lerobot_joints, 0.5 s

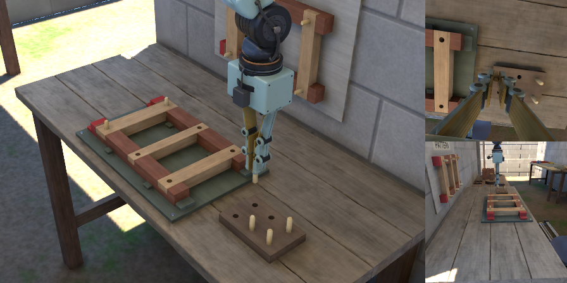R joints 13 44 101 -1 35 -12, 797 -186 931, 0 -1 -100, 0 -100 1, 10. Torso joints 164. Camera 74 -920 1693, 52 64 -57, 78 -63 0
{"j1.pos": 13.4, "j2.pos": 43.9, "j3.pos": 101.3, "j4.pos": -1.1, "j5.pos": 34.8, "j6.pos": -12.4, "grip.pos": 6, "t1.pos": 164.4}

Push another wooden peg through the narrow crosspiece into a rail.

{"j1.pos": 4.6, "j2.pos": 44.4, "j3.pos": 100.1, "j4.pos": 0.0, "j5.pos": 35.6, "j6.pos": -4.6, "grip.pos": 0, "t1.pos": 164.4}
